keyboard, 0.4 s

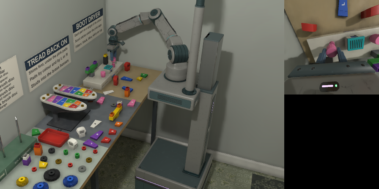R -193 1050 2248, -1 100 -1, -42 -1 -91, 35. Base. Camera 1174, 2 52 85, 100 -3 0

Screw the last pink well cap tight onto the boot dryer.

> d1 f13 s2 k1 j2 x6
